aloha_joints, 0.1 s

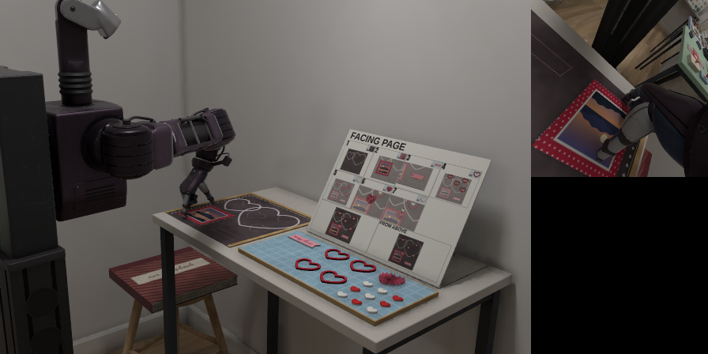R joints 90 -15 -117 49 130 -81 -120, 459 135 22, 24 -2 -97, -97 9 -24, 61, tips 13 -10 103, 13 89 103, 5 37 63, -8 34 55, -18 33 50. Torso joints 599. Base. Camera -481 -1122 564, 67 69 -27, 72 -69 1
[1.577, -0.258, -2.044, 0.847, 2.269, -1.412, -2.099, 0.75, 0.013, -0.010, 0.103, 0.013, 0.089, 0.103, 0.005, 0.037, 0.063, -0.008, 0.034, 0.055, -0.018, 0.033, 0.050, 0.599, 0.000, 0.000, 0.000]

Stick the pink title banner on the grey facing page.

[1.588, -0.251, -2.046, 0.868, 2.274, -1.405, -2.092, 0.76, 0.013, -0.010, 0.103, 0.013, 0.089, 0.103, 0.005, 0.037, 0.062, -0.008, 0.034, 0.056, -0.018, 0.033, 0.050, 0.600, 0.000, 0.000, 0.000]
